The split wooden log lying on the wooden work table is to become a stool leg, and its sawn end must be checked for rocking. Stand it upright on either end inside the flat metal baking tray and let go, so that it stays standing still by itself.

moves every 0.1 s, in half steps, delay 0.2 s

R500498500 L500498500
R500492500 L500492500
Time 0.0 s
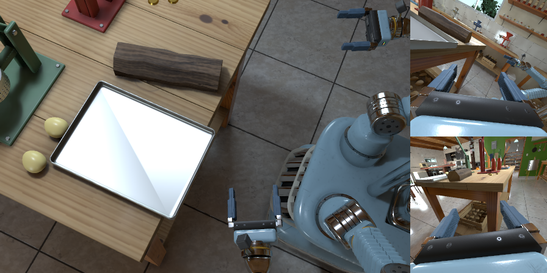C569 R608750426400507497496491599094e736766395 L538743306501507600596473501094e617740247

R500480500e500482500 L502478500e500482500
R502462500e500466500 L502462500e500464500
R502450500e500454498 L502448500e500454500
R502446500e498452498 L500446500e500456500
R500448500e498452500 L500448500e500456500
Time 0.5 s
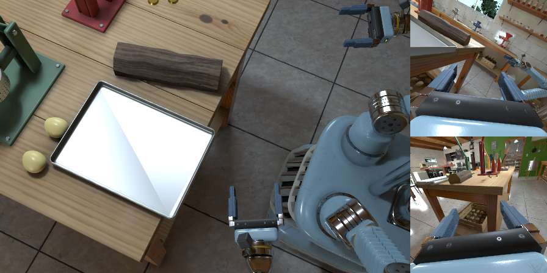C569 R608744426400507497496491599094e736760395 L538737306501507600596473501094e617734247

R500452500e500456500 L500454500e500456500
R500456500e500458500 L500456500e500456500
R502466502e503462503 L502464500e500458500
R502482502e503478503 Le500472498
hold
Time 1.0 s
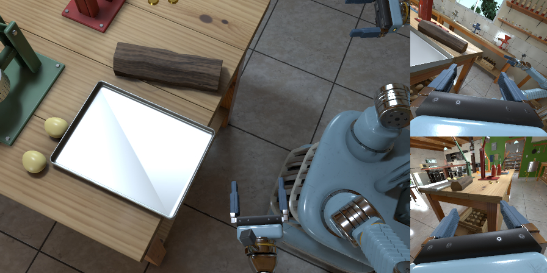C569 R608733426400507497496490599094e736750394 L538726306501507600596473501094e617724247

L500498500
hold
hold
R500498500 L497496505496498509500
L493496513492494519500
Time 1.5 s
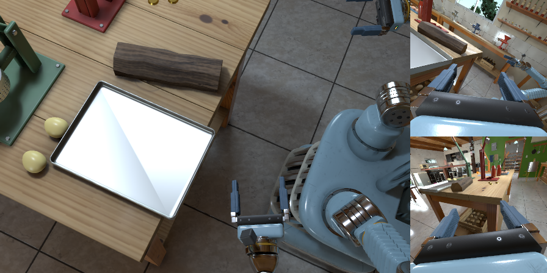C569 R608731426400507497496491599094e736747395 L538725306501507600596473501094e617721247

L489496520486492526500
L489496524483490531500
L486494526482490535500
L486494528482492535500
L485496530480492535500
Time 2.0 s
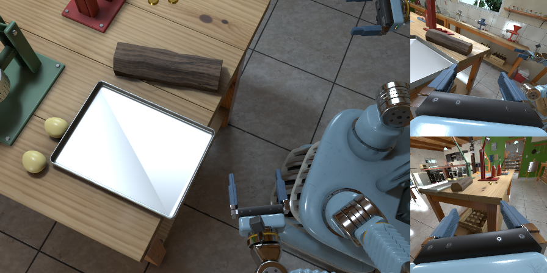C569 R608732426400507497496491599094e736747395 L535724311491518598599497510094e620721247

L485496530480492535500
L485494532480494535500
L485494532479494532500
L484494535478496534500
L486494536479496532500
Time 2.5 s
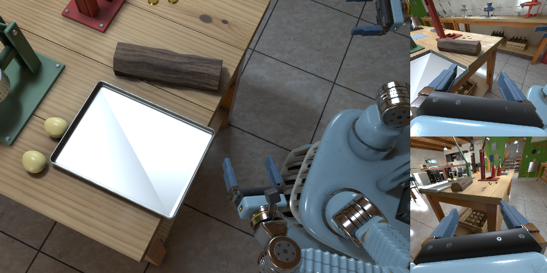C569 R608732426400507497496491599094e736747395 L531724318479529593596527513094e621720248

L484492537477498532500
L484492537477498532500
L483494539477498532500
L485494540475500531500
L483494541473500531500
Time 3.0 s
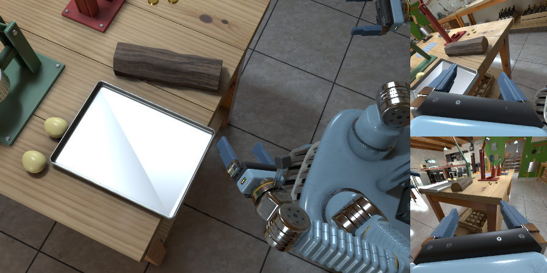C569 R608732426400507497496491599094e736747395 L527723329466540585581558505094e620718252

L483494541473500531500
L483492541475502529500
L482492543474504527500
L482494543472504527500
L482494545471504529500
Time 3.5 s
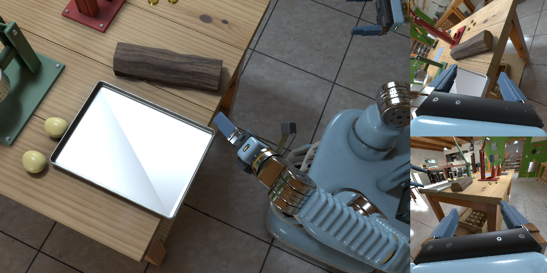C569 R608732426400507497496491599094e736747395 L522721340455549575563577487094e615714259

L482494545471504529500
L480494545472504527500
L480496545470506524500
L482496545468506524500
L482496545468508524500
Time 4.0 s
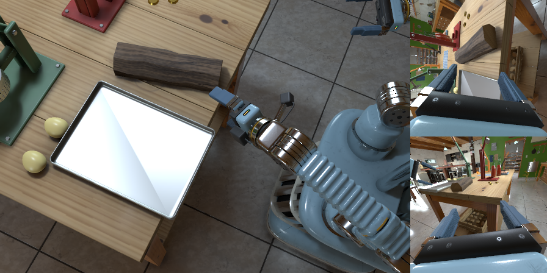C569 R608732426400507497496491599094e736747395 L517721352445555563542583463094e609712268

L481496543468508524500
L481498543469508522500
L481498543469508520500
L481498543467510520500
L479500540465510519500
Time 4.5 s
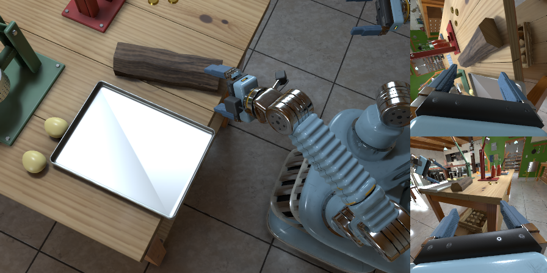C569 R608732426400507497496491599094e736747395 L512721364438560550522575437094e600710279

L477500538465510519500
L479502539466510517500
L478504536466510515500
L478504536464510515500
L477504532465512513500
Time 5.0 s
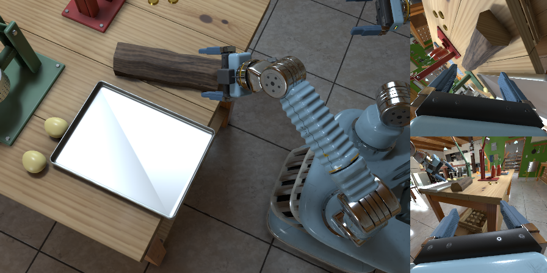C569 R608732426400507497496491599094e736747395 L506722374433564537504553415094e591711293

L479506530465512513500
L478508528465512511500
L478510526463512508500
L476512524463512508500
L477514520466512507500
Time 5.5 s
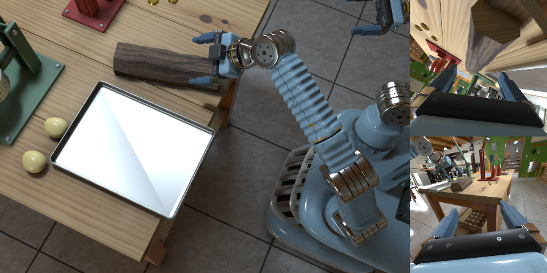C569 R608732426400507497496491600094e736747395 L500724383429567523490522403094e584716310

L478514516472510504500
L481510512481508504500
L490506506489504502500
hold
hold
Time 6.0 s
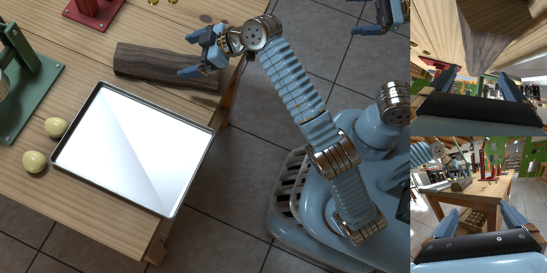C569 R608732427400507497496491600094e736747395 L495728387428568513482500402094e580721321

hold
L500496498
L494506499500500498500
L484522501500500492500
L475536503499500487500
L471544502499500487500
L473542502499500487500
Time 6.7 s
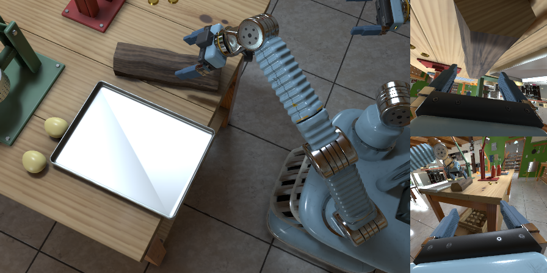C569 R608732427400507497496491599094e736747395 L493731388431571513482500402094e577724323

L475536501499500487500
L479528502498500489500
L484520501
L492510500498500498500
hold
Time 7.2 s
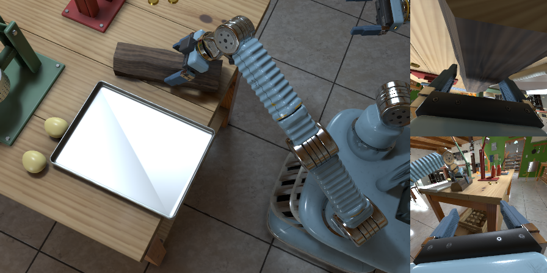C569 R608732426400507497496491600094e736747395 L486741389438578512482500402094e571730329

hold
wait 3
L501496496
L503494497
hold
hold
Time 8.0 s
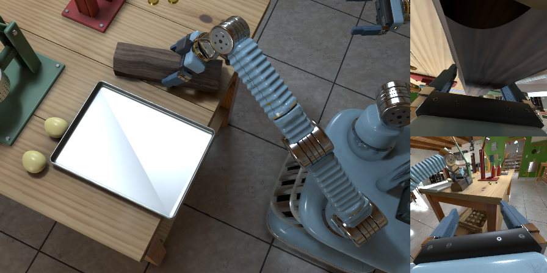C569 R608732426400507497496491599094e736747395 L485743389439579511482500402094e570732331

L500496498
hold
L500496498500500498460
L501496496500500498460
L501498496500500500460
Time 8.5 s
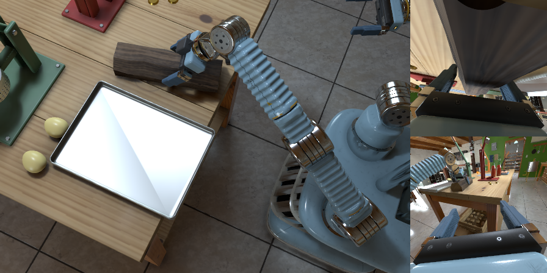C569 R608732426400507497496491599094e736747395 L485742389440579511482500402092e570733331

L501498496502500500490
L504490493500500500490
L513476486500500500490
L522458476497504503500
L528438463492510507500
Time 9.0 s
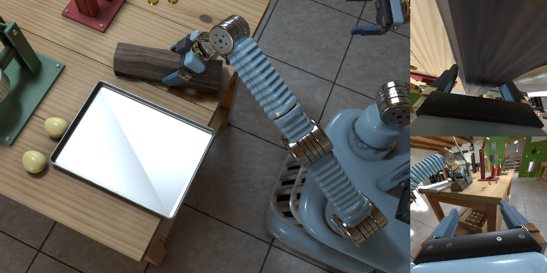C569 R608732427400507497496491600094e736747395 L486742388440580511482500402089e570732331

L527430461488518510500
L520440465481524512500
L513452470477528513500
L508460471475528513500
L508462471477526513500
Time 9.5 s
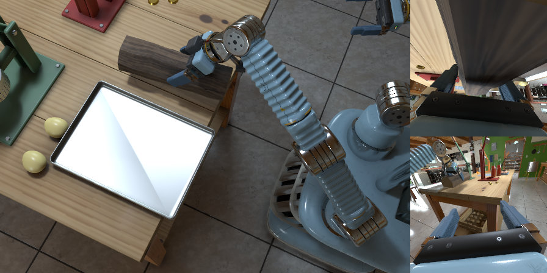C569 R608732427400507497496491599094e736747395 L491729380437576511464484408089e575725323

L508464471477526513500
L507464469475526513500
L505464468475526513500
L504466470475526511500
L502466470475524511500
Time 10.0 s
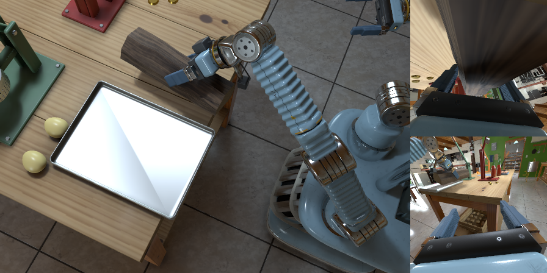C569 R608732426400507497496491599094e736747395 L492722373432573511447462424089e578721317

L500466469475524513500
L500466469473524513500
L499468469473524511500
L496470471473524511500
L497470469473524511500
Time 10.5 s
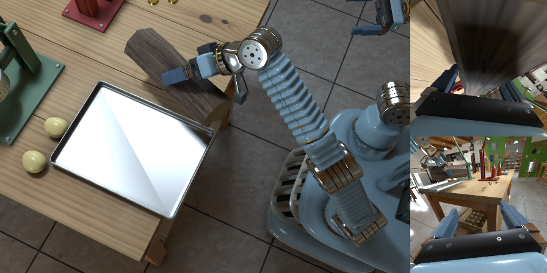C569 R608732426400507497496491599094e736747395 L492715365429569510435440453089e580718311

L497470469473524511500
L497472469473524511500
L497472469471524510500
L497472467471524510500
L495476468471524510500
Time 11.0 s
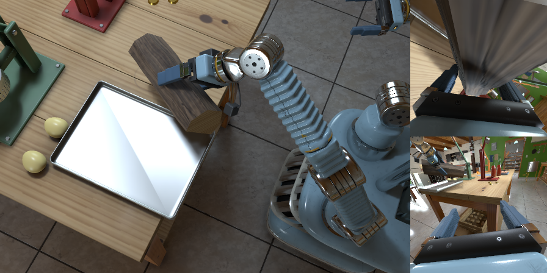C569 R608732426400507497496491599094e736747395 L490710357426567509433427487089e581717307

L495476466473524511500
L495476468471524510500
L495478466472522508500
L495480468472522508500
L495480468472522508500
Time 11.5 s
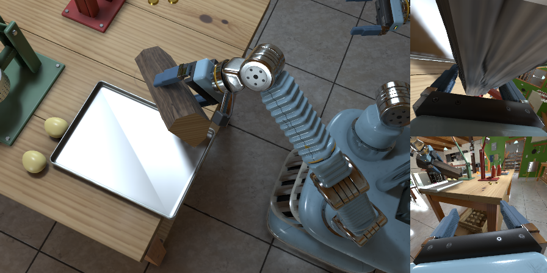C569 R608732426400507497496491599094e736747395 L488707350424564509438424520089e581716303

L495482468472524508500
L495484468470524508500
L493484468470522508500
L492484470472522508500
L492486470472524508500
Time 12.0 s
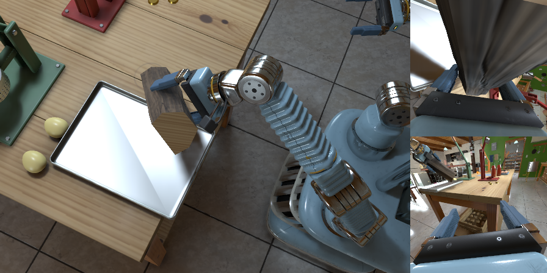C569 R608732426400507497496491599094e736747395 L486704341423563507451433556089e581716299

L494488470470522506500
L496490471470522506500
L500490471470522506500
L502492470470524506500
L502494474470524506500
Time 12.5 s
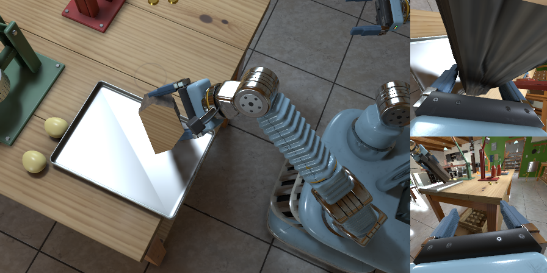C569 R608732426400507497496491599094e736747395 L483703334422562506468451581089e582715294

L500496473470524506500
L501496476471522504500
L501498478471522504500
L500500480469522503500
L500500480471524504500
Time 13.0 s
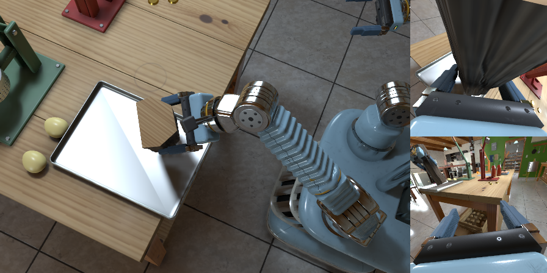C569 R608732426400507497496491599094e736747395 L483705327421562505489477597089e584715289

L501502484472522504500
L501504486479516504500
L502502490487510501500
L503498495496504501500
hold
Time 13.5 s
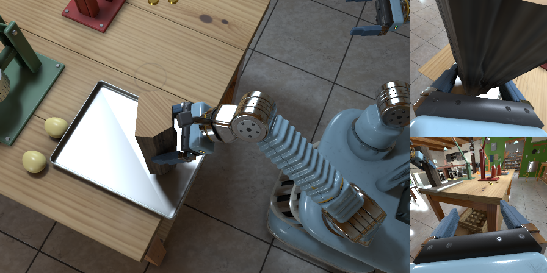C569 R608732426400507497496491599094e736747395 L482707324421562505505498600089e586714286

hold
L504490499500500502500
L504496499
L504504499
L504510499
L504510499
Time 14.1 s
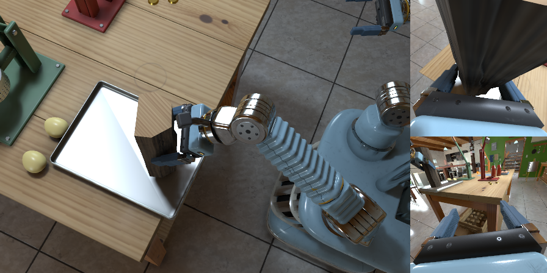C569 R608732426400507497496491599094e736747395 L482708323421562505506500600089e586714285

L504506501
L502502498
L502498498
hold
hold
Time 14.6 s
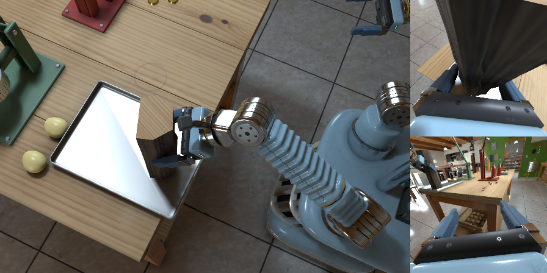C569 R608732426400507497496491599094e736747395 L482712323421561505506500600089e588713283

L500504498500500498510
hold
hold
hold
L506496499
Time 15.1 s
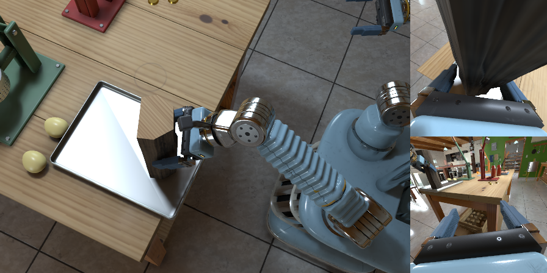C569 R608732426400507497496491599094e736747395 L482712323421561504506500600094e588713283

L519492498
L535488497
L554484497
L573480495
L591476495
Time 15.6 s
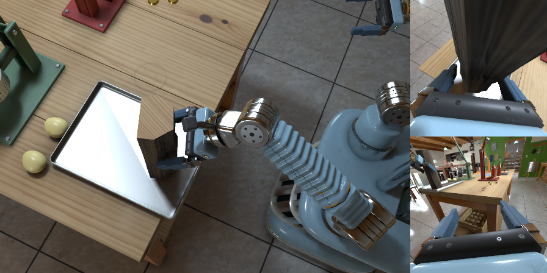C569 R608732426400507497496491599094e736747395 L485712323421562505506500600094e591713282

L593476494
L579480495
L554486495
L527492498
hold
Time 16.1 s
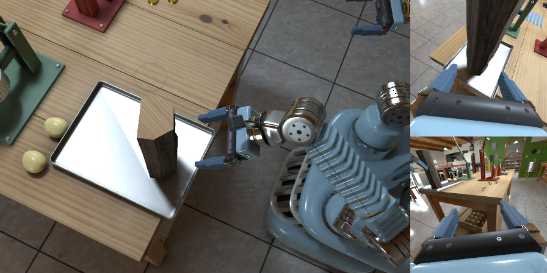C569 R608732426400507497496491599094e736747395 L506707322421561505506500600094e605710274

hold
hold
hold
hold
L500498500
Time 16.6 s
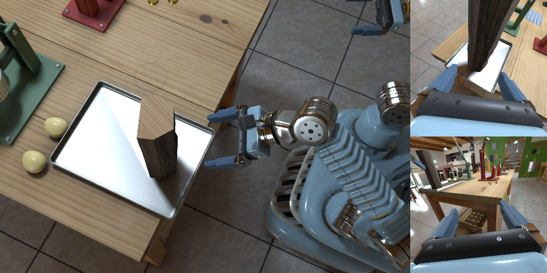C569 R608732426400507497496491599094e736747395 L510706322421562505506500600094e607710273

hold
hold
hold
hold
hold
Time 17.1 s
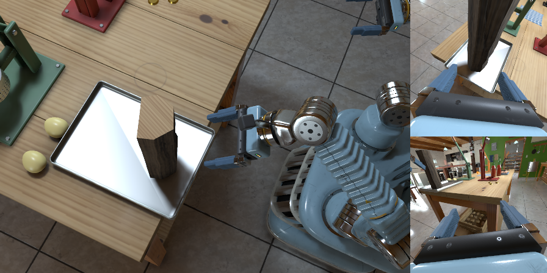C569 R608732426400507497496491599094e736747395 L509706322421562505506500600094e606710273

done
